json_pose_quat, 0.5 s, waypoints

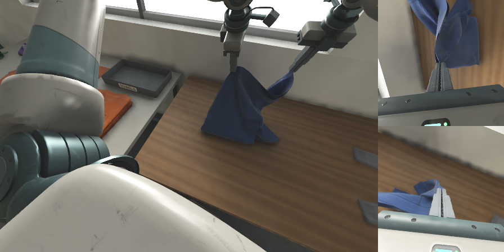R 777 -42 1110, 28 12 -95, 38 -92 -1, 2. L 643 162 1118, 36 -5 -93, -92 -21 -34, 3. Base. Head 32 54. Camera 119 40 1429, 50 31 -81, 53 -85 0
{"right": {"position": [0.777, -0.042, 1.110], "rotation": [0.033, -0.970, -0.191, -0.148], "gripper": 0.002}, "left": {"position": [0.643, 0.162, 1.118], "rotation": [0.094, -0.761, 0.622, -0.157], "gripper": 0.003}, "base": [0.000, 0.000, 0.000], "head": [0.558, 0.941]}

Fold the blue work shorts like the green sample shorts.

{"right": {"position": [0.781, -0.061, 1.152], "rotation": [0.052, -0.985, -0.044, -0.161], "gripper": 0.000}, "left": {"position": [0.651, 0.170, 1.158], "rotation": [0.099, -0.761, 0.623, -0.154], "gripper": 0.000}, "base": [0.000, -0.001, 0.000]}
